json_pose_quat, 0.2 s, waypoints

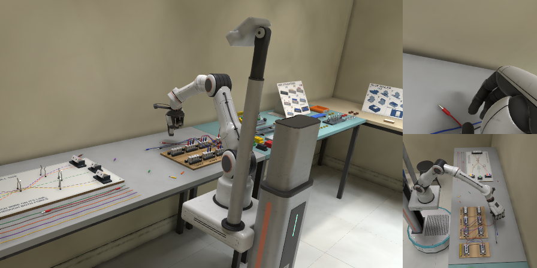R 744 -288 61, -6 -5 -100, 76 -65 -1, 7, tips 25 46 155, 25 87 157, 9 62 105, -14 57 94, -30 55 85. Base. Camera -766 1263 785, 61 -73 -31, -74 -66 12
{"arm": {"position": [0.744, -0.288, 0.061], "rotation": [0.012, 0.906, 0.421, -0.036], "gripper": 0.007, "thumb": [0.025, 0.046, 0.155], "index": [0.025, 0.087, 0.157], "middle": [0.009, 0.062, 0.105], "ring": [-0.014, 0.057, 0.094], "little": [-0.030, 0.055, 0.085]}, "base": [0.000, 0.000, 0.000]}

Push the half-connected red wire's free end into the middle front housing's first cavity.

{"arm": {"position": [0.755, -0.292, 0.047], "rotation": [-0.011, 0.919, 0.393, 0.033], "gripper": 0.006, "index": [0.025, 0.086, 0.156], "middle": [0.009, 0.062, 0.106]}}
